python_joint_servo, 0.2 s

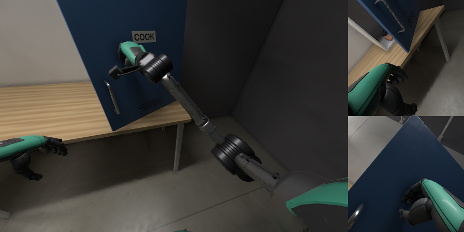R joints 58 13 -34 102 8 -51 28, 664 10 1137, 73 30 -62, 58 22 78, 16, tips 15 31 125, 21 62 125, 4 62 126, -12 63 122, -28 65 109. L joints 68 92 -63 131 78 -51 18, 433 268 924, -1 -1 -100, -90 43 0, 62, tips 15 -8 124, 21 -85 126, 4 -85 125, -12 -86 122, -28 -88 109. Torso joints 221. Base. Head -17 31. Camera 152 -26 1281, 73 -25 -64, -29 -95 5
right.servo_j([1.019, 0.223, -0.586, 1.778, 0.141, -0.891, 0.497])
right.gripper.move(0.016)
right.move_thumb(0.015, 0.031, 0.125)
right.move_index(0.021, 0.062, 0.125)
right.move_middle(0.004, 0.062, 0.126)
right.move_ring(-0.012, 0.063, 0.122)
right.move_little(-0.028, 0.065, 0.109)
left.servo_j([1.179, 1.603, -1.097, 2.289, 1.357, -0.885, 0.317])
left.gripper.move(0.062)
left.move_thumb(0.015, -0.008, 0.124)
left.move_index(0.021, -0.085, 0.126)
left.move_middle(0.004, -0.085, 0.125)
left.move_ring(-0.012, -0.086, 0.122)
left.move_little(-0.028, -0.088, 0.109)
torso.move(0.221)
base.move(0.000, 0.000, 0.000)
head.move(-0.301, 0.550)

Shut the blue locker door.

right.servo_j([1.145, 0.199, -0.690, 1.588, 0.067, -0.839, 0.625])
right.move_ring(-0.012, 0.063, 0.121)
left.servo_j([1.179, 1.604, -1.097, 2.288, 1.359, -0.884, 0.316])
left.gripper.move(0.063)
left.move_thumb(0.015, -0.007, 0.124)
left.move_ring(-0.013, -0.086, 0.121)
